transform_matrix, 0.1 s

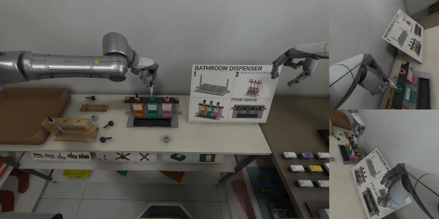R 549 -415 327, -1 0 -100, 82 57 0, 36, tips 14 24 134, 26 77 136, 7 77 135, -11 43 71. L 641 74 220, 3 -1 -100, -71 71 -3, 0, tips 16 -38 134, 17 -60 136, 7 -48 67, -11 -46 60. Base. Head 1 51. Camera 132 0 655, 63 1 -78, 2 -100 0
right matrix: -0.570 0.822 -0.005 0.549 0.822 0.570 0.002 -0.415 0.005 -0.003 -1.000 0.327; gripper: 0.036; thumb: 0.014 0.024 0.134; index: 0.026 0.077 0.136; middle: 0.007 0.077 0.135; ring: -0.011 0.043 0.071
left matrix: -0.706 -0.707 0.033 0.641 -0.708 0.706 -0.009 0.074 -0.017 -0.030 -0.999 0.220; gripper: 0.000; thumb: 0.016 -0.038 0.134; index: 0.017 -0.060 0.136; middle: 0.007 -0.048 0.067; ring: -0.011 -0.046 0.060
base: 0.000 0.000 0.000
head: 0.019 0.885

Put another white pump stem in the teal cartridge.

right matrix: -0.569 0.822 -0.005 0.550 0.822 0.569 0.002 -0.416 0.005 -0.003 -1.000 0.327; gripper: 0.037; thumb: 0.014 0.025 0.134; middle: 0.007 0.076 0.135
left matrix: -0.706 -0.708 0.034 0.641 -0.708 0.706 -0.010 0.074 -0.017 -0.031 -0.999 0.196; thumb: 0.017 -0.051 0.129; index: 0.019 -0.046 0.131; ring: -0.011 -0.047 0.060
